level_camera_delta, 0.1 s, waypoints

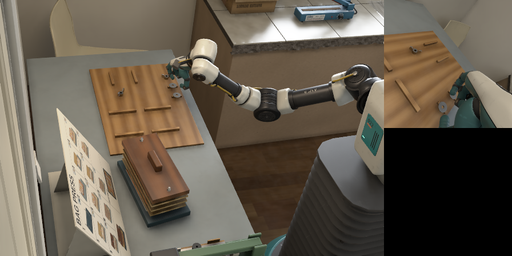R 81 1143 1501, 1 100 -1, -62 1 79, 25, tips 16 19 107, 16 75 108, 6 44 74, -10 40 66, -22 39 59. Base. Camera 1251, 8 67 74, 99 -12 0

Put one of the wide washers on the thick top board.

R508531547501518500501t500500500i500500500m500500500r500501500l500500500 B500501500
